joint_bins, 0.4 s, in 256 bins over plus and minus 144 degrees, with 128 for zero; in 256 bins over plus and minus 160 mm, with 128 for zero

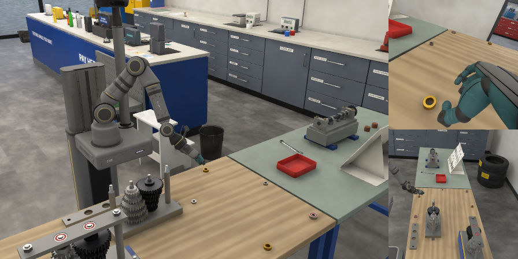R joints -71 34 -34 128 -15 -25 78, 410 301 881, 1 52 -85, 100 -2 0, 23, tips 13 15 91, 14 64 91, 5 37 62. Torso joints 574. Base. Camera 1616 -606 1733, -74 53 -41, 59 81 0

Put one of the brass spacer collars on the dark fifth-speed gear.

128 129 128 128 129 128 128 73 128 128 128 128 128 128 128 128 128 128 128 128 128
